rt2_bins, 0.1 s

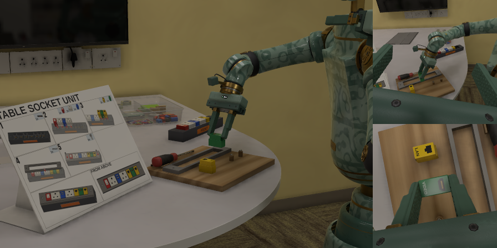R 510 34 116, 30 41 -86, 81 -58 1, 38. L 220 308 445, 53 -85 -7, -82 -49 -30, 110. Base. Camera 608 1715 545, 0 -97 -23, -100 0 0

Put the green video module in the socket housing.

0 129 109 128 128 128 128 190 128 128 128 128 128 128 0 128 128 128
